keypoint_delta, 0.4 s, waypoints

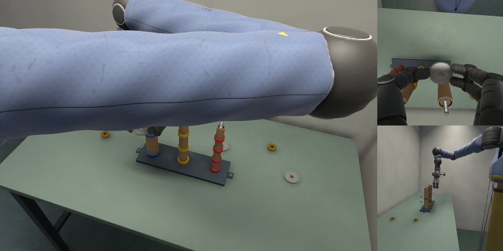R -130 613 589, -2 100 0, -95 -2 31, 40, tips 0 -32 159, 15 30 160, -15 32 160. Base. Camera 859, 2 71 71, 100 -2 0

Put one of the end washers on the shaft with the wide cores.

R510465582487499507514500498t500504499i500497499m500497499 B500500500
